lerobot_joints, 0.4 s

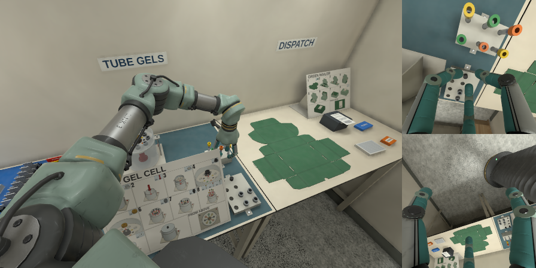R joints 6 115 19 106 -106 133 65, 309 -462 1345, 0 0 -100, 0 100 0, 142, tips 0 -82 147, 71 41 147, -71 41 147. L joints 94 32 -115 78 -107 79 33, 588 231 1005, 5 1 -100, 98 19 5, 27, tips 0 22 147, 19 -11 147, -18 -11 147. Torso joints 505. Base. Head 33 40. Camera 98 44 1549, 64 41 -65, 54 -84 0
{"right_j1.pos": 6.1, "right_j2.pos": 115.1, "right_j3.pos": 19.1, "right_j4.pos": 106.3, "right_j5.pos": -106.5, "right_j6.pos": 132.7, "right_j7.pos": 64.9, "right_grip.pos": 100, "right_thumb_x.pos": 0.0, "right_thumb_y.pos": -81.8, "right_thumb_z.pos": 146.7, "right_index_x.pos": 70.7, "right_index_y.pos": 40.8, "right_index_z.pos": 146.7, "right_middle_x.pos": -70.7, "right_middle_y.pos": 40.8, "right_middle_z.pos": 146.7, "left_j1.pos": 94.2, "left_j2.pos": 32.1, "left_j3.pos": -115.1, "left_j4.pos": 78.3, "left_j5.pos": -106.5, "left_j6.pos": 79.1, "left_j7.pos": 33.2, "left_grip.pos": 19, "left_thumb_x.pos": 0.0, "left_thumb_y.pos": 21.8, "left_thumb_z.pos": 146.8, "left_index_x.pos": 18.6, "left_index_y.pos": -10.7, "left_index_z.pos": 146.7, "left_middle_x.pos": -18.4, "left_middle_y.pos": -10.8, "left_middle_z.pos": 146.7, "t1.pos": 504.7, "forward.pos": 0.0, "left.pos": 0.0, "turn_left.pos": 0.0, "pan.pos": 32.8, "tilt.pos": 40.1}

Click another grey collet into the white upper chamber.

{"right_j1.pos": 6.0, "right_j2.pos": 115.1, "right_j3.pos": 19.1, "right_j4.pos": 106.3, "right_j5.pos": -106.5, "right_j6.pos": 132.6, "right_j7.pos": 64.9, "right_grip.pos": 100, "right_thumb_x.pos": 0.0, "right_thumb_y.pos": -81.8, "right_thumb_z.pos": 146.7, "right_index_x.pos": 70.7, "right_index_y.pos": 40.8, "right_index_z.pos": 146.8, "right_middle_x.pos": -70.7, "right_middle_y.pos": 40.8, "right_middle_z.pos": 146.8, "left_j1.pos": 90.7, "left_j2.pos": 26.1, "left_j3.pos": -113.4, "left_j4.pos": 90.2, "left_j5.pos": -112.8, "left_j6.pos": 78.4, "left_j7.pos": 59.2, "left_grip.pos": 19, "left_thumb_x.pos": 0.0, "left_thumb_y.pos": 22.2, "left_thumb_z.pos": 146.1, "left_index_x.pos": 18.4, "left_index_y.pos": -11.2, "left_index_z.pos": 146.5, "left_middle_x.pos": -18.5, "left_middle_y.pos": -10.9, "left_middle_z.pos": 146.6, "t1.pos": 504.7, "forward.pos": 0.0, "left.pos": 0.0, "turn_left.pos": 0.0, "pan.pos": 32.7, "tilt.pos": 40.1}
